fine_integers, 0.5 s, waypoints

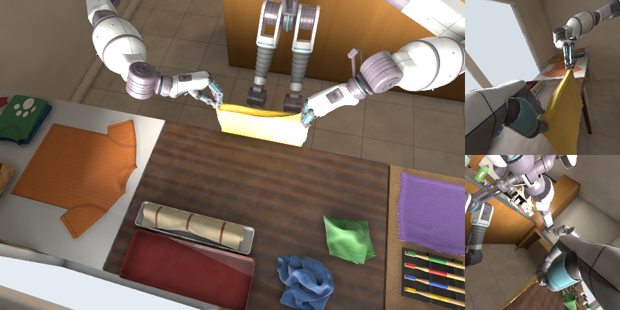R 542 -152 1006, -4 47 -88, -45 78 43, 0, tips 20 53 153, 31 66 156, 6 61 155. L 541 162 1002, -1 -27 -96, -67 72 -19, 0, tips 21 -48 154, 31 -62 155, 5 -58 153. Base. Camera 1101 118 1812, -42 -17 -89, -26 96 -7
54160,-15152,100593,-7053,28930,7304,0,1971,5333,15309,3082,6561,15558,608,6107,15497,54076,16244,100206,10712,-28100,3776,0,2080,-4829,15402,3059,-6188,15465,543,-5808,15335,0,0,0

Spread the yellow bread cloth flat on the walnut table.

58388,-15216,98223,-7056,28927,7235,0,2454,8219,14043,2870,4324,14523,693,5035,14901,58223,16408,97834,13639,-26809,3563,0,2540,-8110,13964,2820,-4055,14520,698,-5065,14874,-6,0,-1
